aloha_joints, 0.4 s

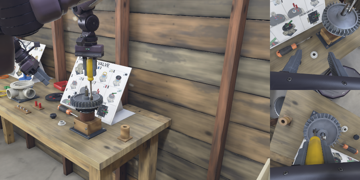R joints 110 22 -113 95 -73 17 140, 491 -85 1085, -1 0 -100, -37 93 0, 26. L joints 22 65 -38 127 -49 -22 -106, 446 135 1025, 44 -47 -77, -73 -68 0, 57. Torso joints 851. Base. Camera -314 -747 1373, 83 45 -33, 49 -87 3
[0.382, 1.133, -0.670, 2.215, -0.859, -0.392, -1.849, 0.52, 1.922, 0.392, -1.980, 1.665, -1.276, 0.298, 2.444, 0.23, 0.851, 0.000, 0.000, 0.000]

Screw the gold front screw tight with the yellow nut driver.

[0.382, 1.135, -0.669, 2.216, -0.859, -0.392, -1.848, 0.52, 1.926, 0.401, -1.958, 1.670, -1.299, 0.297, 2.841, 0.00, 0.850, 0.000, 0.000, 0.000]
